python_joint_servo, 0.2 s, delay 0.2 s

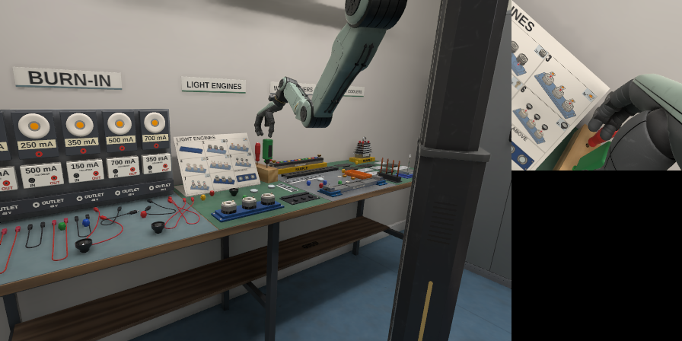R joints 50 41 75 18 -82 -26, 604 -497 1064, 1 1 -100, 93 -36 1, 51, tips 19 21 149, 30 92 150, 8 91 150, -13 49 79. Torso joints 750. Base. Camera -24 826 1233, 44 -86 -24, -89 -46 2
arm.servo_j([0.869, 0.712, 1.300, 0.306, -1.433, -0.448])
arm.gripper.move(0.051)
arm.move_thumb(0.019, 0.021, 0.149)
arm.move_index(0.030, 0.092, 0.150)
arm.move_middle(0.008, 0.091, 0.150)
arm.move_ring(-0.013, 0.049, 0.079)
torso.move(0.750)
base.move(0.000, 0.000, 0.000)

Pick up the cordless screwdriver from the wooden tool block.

arm.servo_j([0.910, 0.851, 1.008, 0.302, -1.281, -0.485])
arm.move_index(0.030, 0.091, 0.151)
arm.move_middle(0.008, 0.092, 0.150)
arm.move_ring(-0.013, 0.049, 0.080)
